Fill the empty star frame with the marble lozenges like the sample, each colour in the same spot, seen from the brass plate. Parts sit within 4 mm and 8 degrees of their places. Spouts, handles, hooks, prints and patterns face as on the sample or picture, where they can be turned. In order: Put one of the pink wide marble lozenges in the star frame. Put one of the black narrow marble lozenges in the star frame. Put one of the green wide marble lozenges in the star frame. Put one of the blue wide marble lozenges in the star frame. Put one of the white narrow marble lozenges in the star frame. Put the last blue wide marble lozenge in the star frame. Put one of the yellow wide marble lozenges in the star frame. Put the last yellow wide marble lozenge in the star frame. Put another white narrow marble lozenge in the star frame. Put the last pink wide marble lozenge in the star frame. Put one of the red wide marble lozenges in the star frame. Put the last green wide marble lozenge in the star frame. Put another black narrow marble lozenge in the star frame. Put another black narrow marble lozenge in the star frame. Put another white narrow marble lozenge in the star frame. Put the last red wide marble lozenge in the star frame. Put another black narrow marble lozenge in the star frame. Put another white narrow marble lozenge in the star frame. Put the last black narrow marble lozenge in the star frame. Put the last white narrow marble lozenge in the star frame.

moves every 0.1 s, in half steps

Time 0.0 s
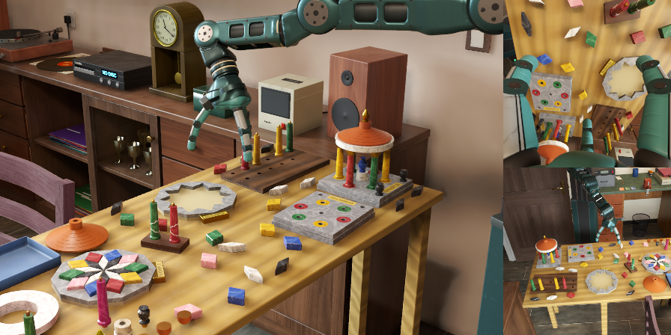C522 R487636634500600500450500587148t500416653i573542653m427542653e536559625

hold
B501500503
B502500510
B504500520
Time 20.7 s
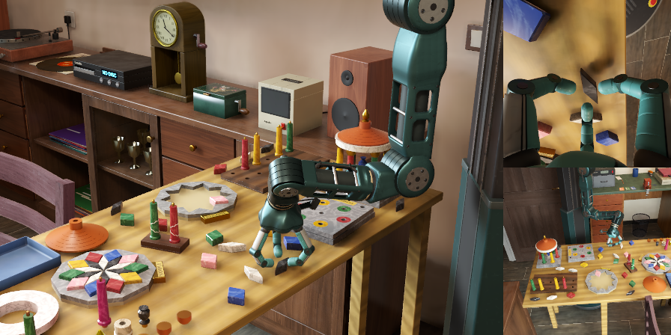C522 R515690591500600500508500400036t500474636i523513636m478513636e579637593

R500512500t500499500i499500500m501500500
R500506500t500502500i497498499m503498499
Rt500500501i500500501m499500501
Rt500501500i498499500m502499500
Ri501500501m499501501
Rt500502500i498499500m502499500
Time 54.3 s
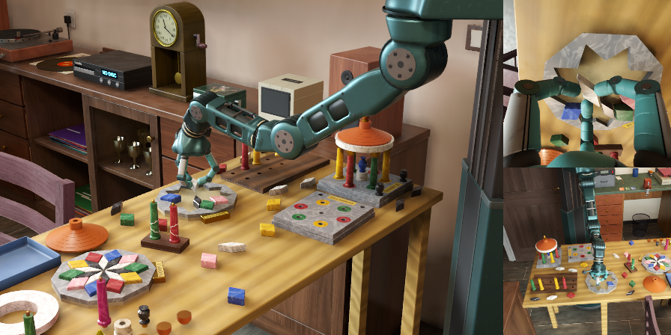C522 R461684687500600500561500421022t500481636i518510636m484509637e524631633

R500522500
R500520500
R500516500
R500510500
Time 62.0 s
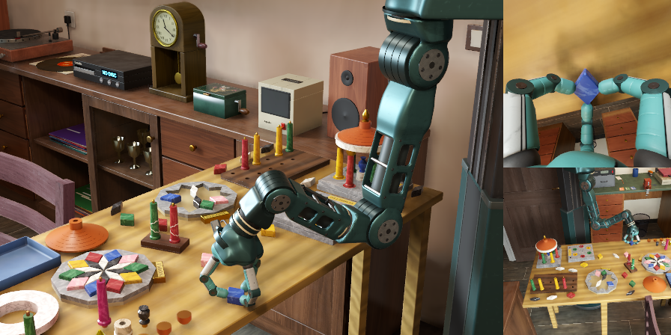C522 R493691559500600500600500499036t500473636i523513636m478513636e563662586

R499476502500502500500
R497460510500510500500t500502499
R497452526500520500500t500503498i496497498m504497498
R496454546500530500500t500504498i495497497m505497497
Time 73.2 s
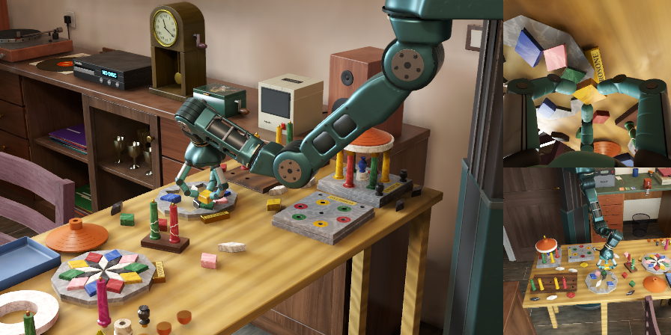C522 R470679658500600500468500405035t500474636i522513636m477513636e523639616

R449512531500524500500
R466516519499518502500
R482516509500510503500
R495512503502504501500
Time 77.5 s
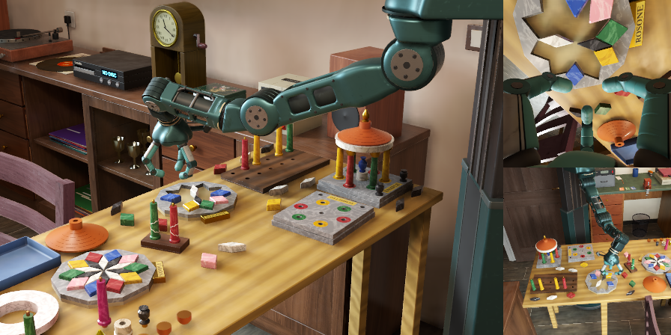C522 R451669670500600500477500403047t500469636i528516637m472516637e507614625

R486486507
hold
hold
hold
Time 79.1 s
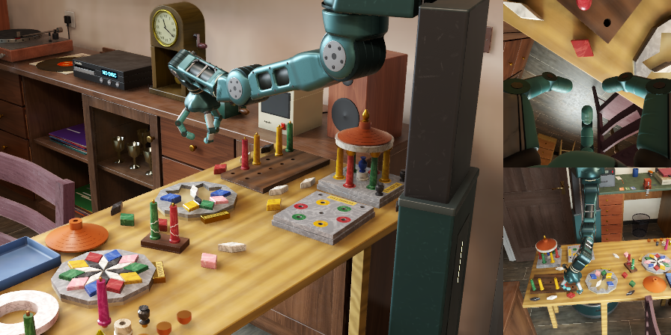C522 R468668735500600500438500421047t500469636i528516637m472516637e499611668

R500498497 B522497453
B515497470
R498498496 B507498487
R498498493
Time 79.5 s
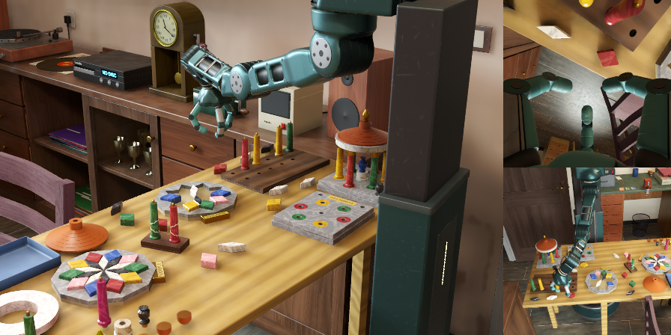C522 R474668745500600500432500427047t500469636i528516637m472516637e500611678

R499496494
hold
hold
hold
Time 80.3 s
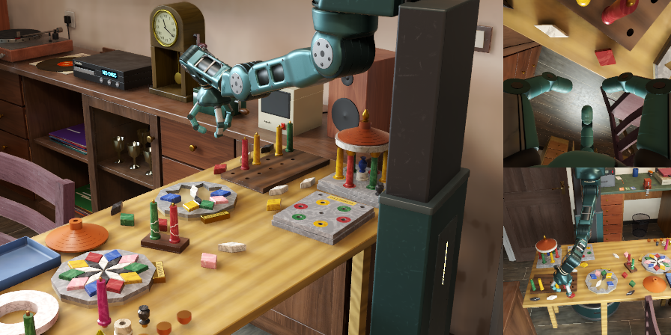C522 R473668744500600500432500426047t500469636i528516637m472516637e500611678

R500492500e500490500
R500478500e500480500
R500466500e500466500
R501456498e500460500
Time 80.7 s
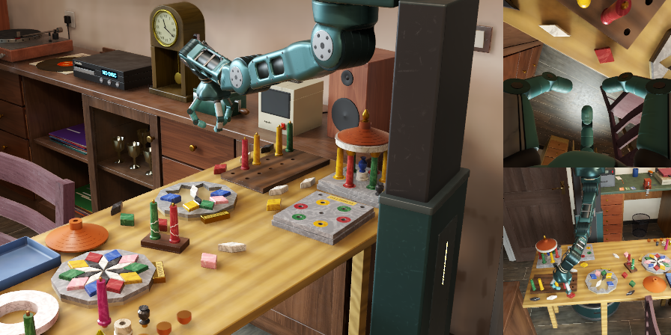C522 R473662744500600500432500426047t500469636i528516637m472516637e500607678

R500446500e500456500
R500452500e500458500
R500456500e500460500
R500460500e500460500
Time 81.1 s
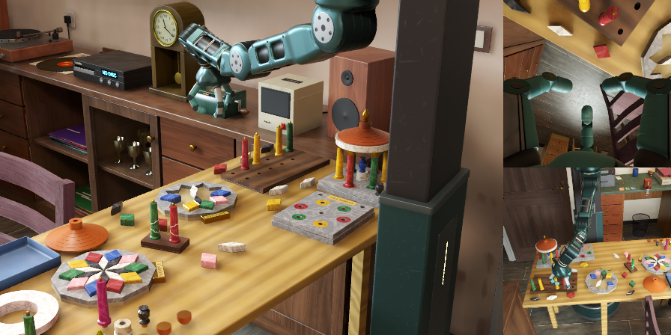C522 R473652744500600500432500426047t500469636i528516637m472516637e500598678

R500460500e500460500
R500462500e500460500
R500460500e500460500
R500458500e500460500
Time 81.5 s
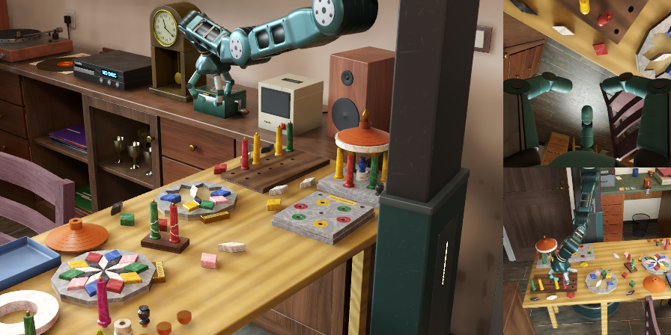C522 R473644744500600500432500426047t500469636i528516637m472516637e500589678

R500460500e500460500
R500462500e500460500
R500460500e500460500
R500462500e500460500
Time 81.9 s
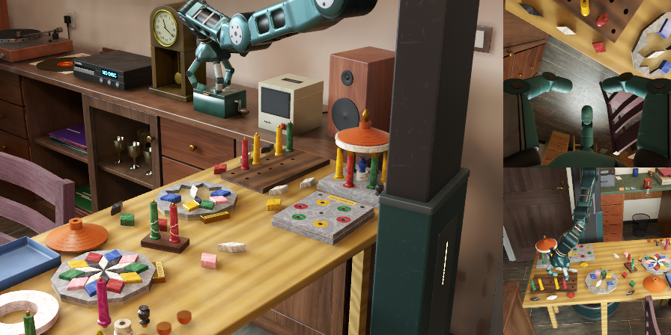C522 R473635744500600500432500426047t500469636i528516637m472516637e500581678

R500462500e500460500
R498462499e500460500
R498464499e500462500
R500472500e500462500
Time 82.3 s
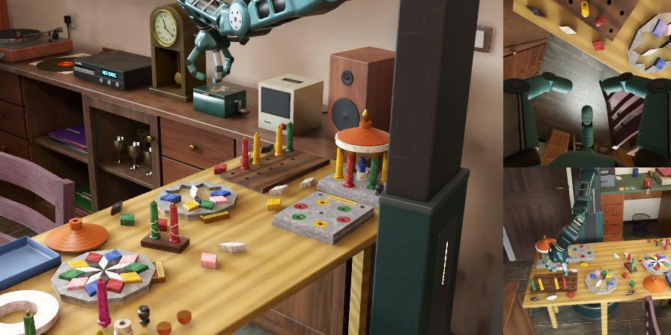C522 R473627744500600500432500426047t500469636i528516637m472516637e500572678

R501484498e500474500
hold
R500500500
hold
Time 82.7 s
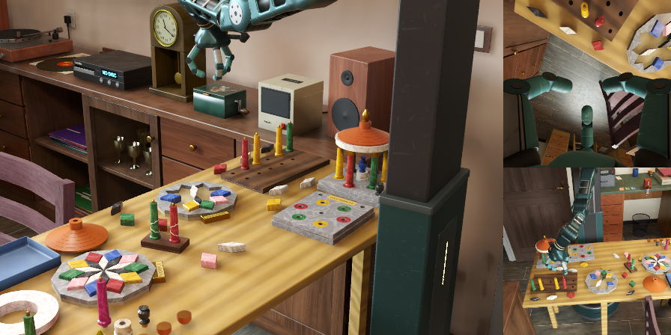C522 R473626744500600500432500426047t500469636i528516637m472516637e500569677

hold
hold
R507508488500502500500
R516520474500504500500
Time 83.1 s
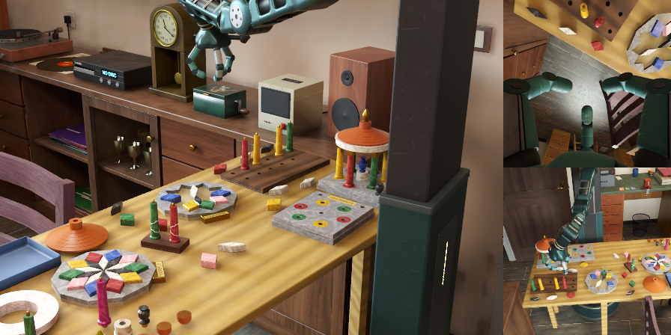C522 R474627743500600500432500427047t500469636i528516637m472516637e500571677

R525534456500506500500
R531540443500508500500
R539550431500508500500
R541554425500510500500
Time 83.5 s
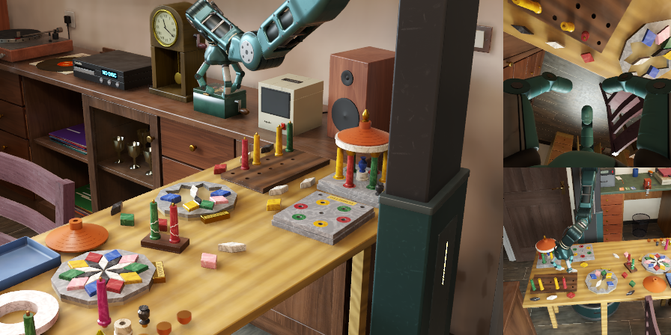C522 R481637730500600501428500431047t500469636i528516637m472516637e506589667

R542556423498510499500
R542554426498510499500
R544556425498512499500
R542556423500512500500
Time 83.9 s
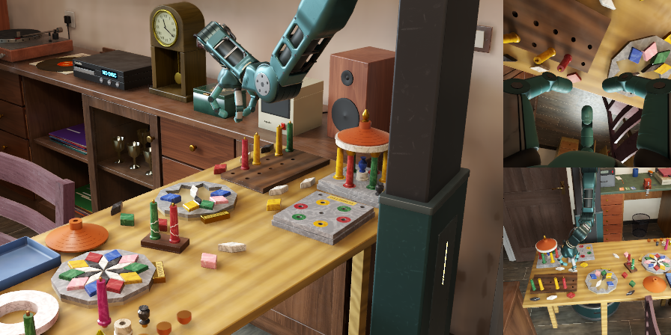C522 R491649714500600500422500437047t500469636i528516637m472516637e515605654

R542556423500510500500
R544556425497510500500
R544556425497510500500
R541556425500510500500
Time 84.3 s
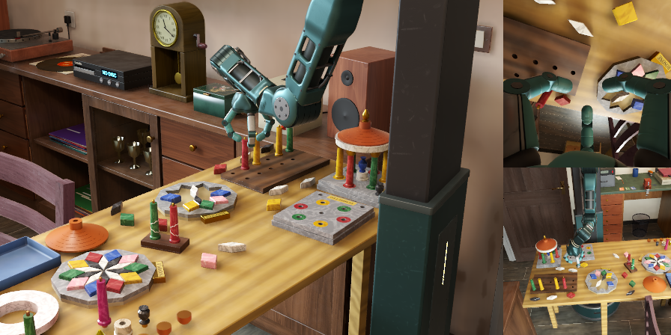C522 R500661698500600500418500443047t500469636i528516637m472516637e525615639

R542556423500510500500
R544556425500510500500
R542558426498510499500
R540558426498510499500
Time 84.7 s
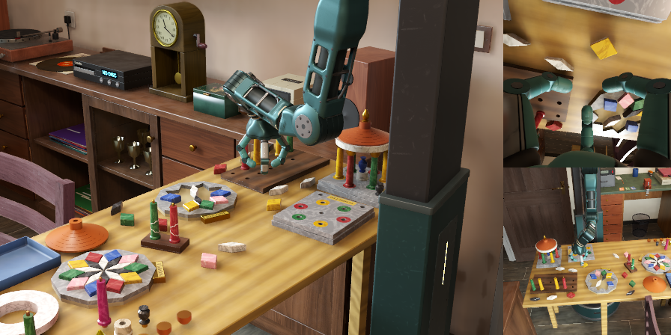C522 R509673681500600500414500450047t500469636i528516637m472516637e536620625

R535556435500510500500
R529554449500508500500
R519544467500506500500
R511534480500504500500
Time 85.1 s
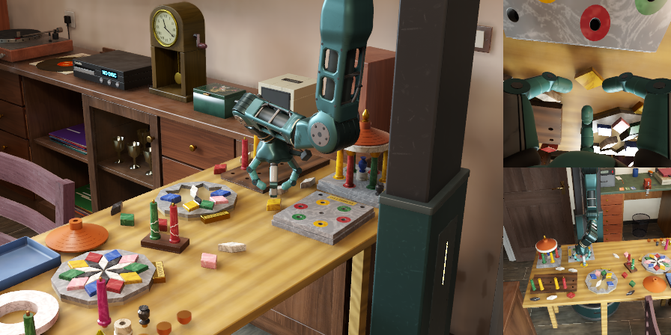C522 R514683672500600501411500454047t500469636i528516637m472516637e544622616

R505520491
hold
hold
hold
R500506503
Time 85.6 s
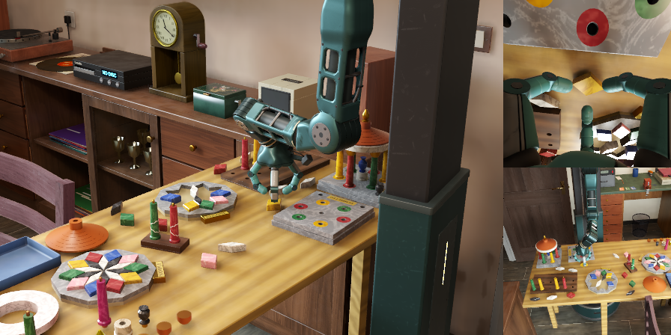C522 R515685671500600500411500455047t500469636i528516637m472516637e544622615

R500514503
R499520502
R500522500
R500518500
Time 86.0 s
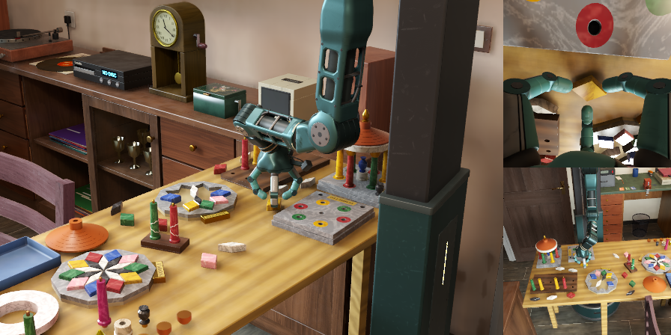C522 R515690671500600500411500455047t500469636i528516637m472516637e544622616

R500512500
hold
R500502500
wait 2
Rt500502501i497499500m503499500
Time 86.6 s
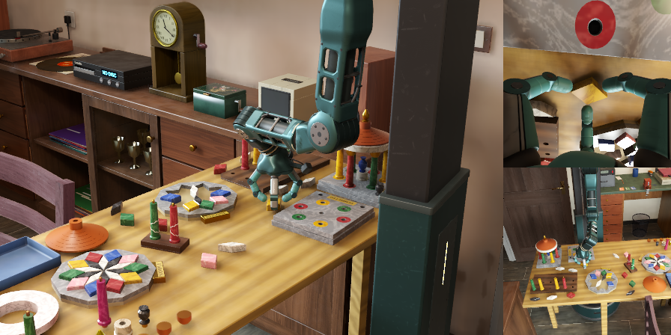C522 R515691671500600500411500455047t500469636i528516637m472516637e543622616

Rt500504501i496497500m504497500
hold
Rt500506500i496497500m504497500
Ri496497500m504497500
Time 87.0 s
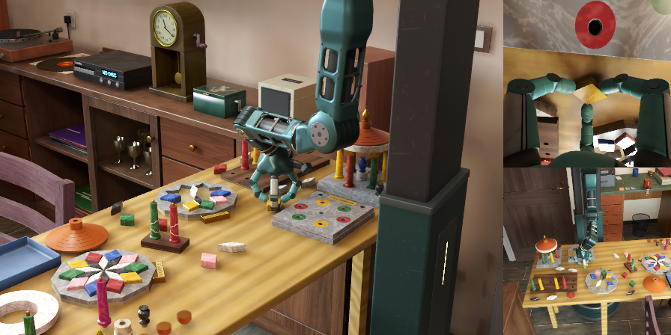C522 R515691671500600500411500455037t500474637i523513637m477513637e543622616

Rt500499500i496497500m505497500
Rt500500499i498499499m502499499
Rt500503498i496498497m505497497
Rt500504497i494496495m506496495
Rt500503498i495497497m505497497
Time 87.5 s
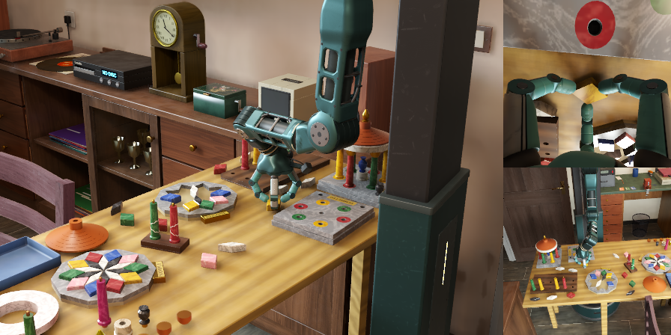C522 R515691671500600500411500455036t500474637i523513637m478513636e543622616

R500498500
R500482500
R495464503500496500500
R474450513500486500500t500503498
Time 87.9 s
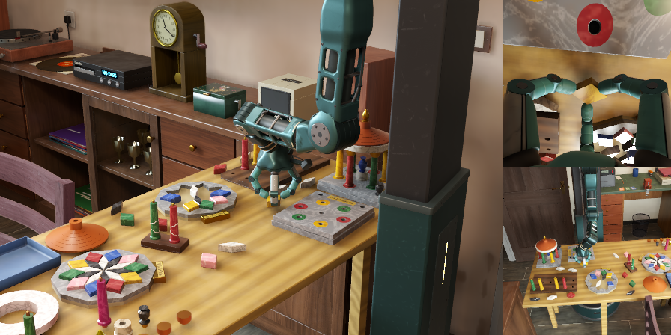C522 R514687672500600500411500454036t500474636i522513636m477513636e544622616

R451448525499476502500i494497497m506497497
R426460537499470502500t500504498m507496497
R409478545500468500500i493496496m507496496
R400490550500466500500
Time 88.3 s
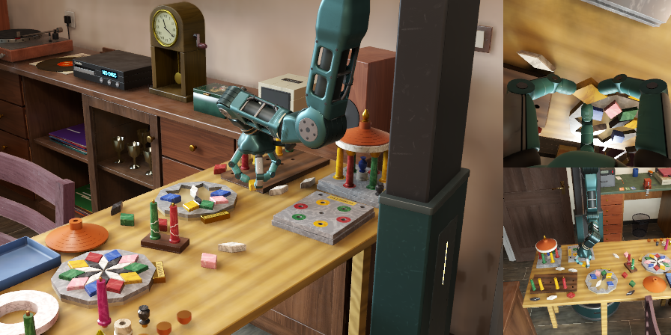C522 R500679678500600500422500437035t500474636i522513636m477513636e535621623

R399496551500466500500
R400500550500466500500
R404500548500468500500
R413504543502470501500
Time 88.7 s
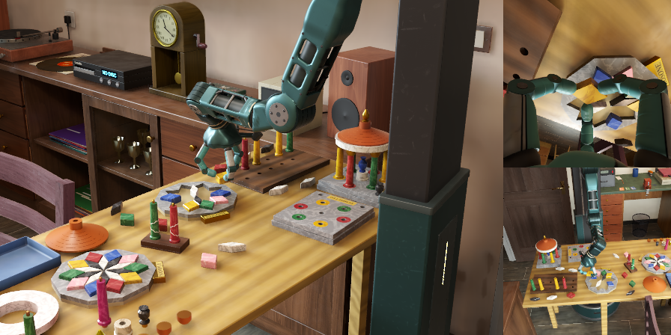C522 R479679689501600499440500420035t500474636i522513636m477513637e519615634

R424508536500474503500
R446514525500480503500
R468516517502486501500
R486514507
